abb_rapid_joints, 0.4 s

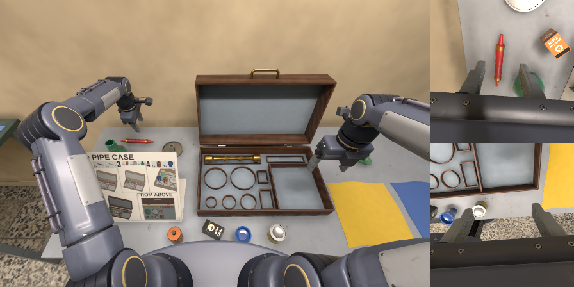R joints 1 1 -11 111 -21 64 -4, 352 -334 302, 0 0 -100, 0 -100 0, 87. L joints 17 56 12 53 -32 63 -92, 656 342 169, 14 0 -99, -99 4 -14, 50. Torso joints 592. Base. Head 0 52. Camera 49 0 800, 62 0 -79, 0 -100 0
T_ROB_R: MoveAbsJ [1.2,1.3,-11.1,111.5,-21.3,64.2,-3.5], vmax, fine, tool0;
T_ROB_R: g_MoveTo 87.0;
T_ROB_L: MoveAbsJ [16.9,55.9,12.5,53.1,-32.2,62.6,-91.7], vmax, fine, tool0;
T_ROB_L: g_MoveTo 50.0;
Set_torso [592.3];
Set_base [0.0,0.0,0.0];
Set_head [0.0,51.6];

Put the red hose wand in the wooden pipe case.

T_ROB_R: MoveAbsJ [1.3,1.4,-11.2,111.4,-21.3,64.2,-3.7], vmax, fine, tool0;
T_ROB_L: MoveAbsJ [16.9,55.9,12.4,53.1,-32.3,62.6,-91.7], vmax, fine, tool0;
Set_base [6.4,46.8,0.0];
